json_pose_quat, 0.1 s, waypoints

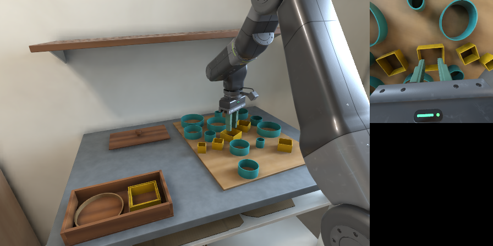R 626 -65 64, -1 0 -100, -48 88 0, 28. Base. Camera -43 304 437, 88 -23 -42, -28 -96 -5
{"arm": {"position": [0.626, -0.065, 0.064], "rotation": [0.004, 0.246, -0.969, -0.001], "gripper": 0.028}, "base": [0.000, 0.000, 0.000]}

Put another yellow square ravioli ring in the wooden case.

{"arm": {"position": [0.626, -0.065, 0.061], "rotation": [0.002, 0.243, -0.970, 0.002]}}
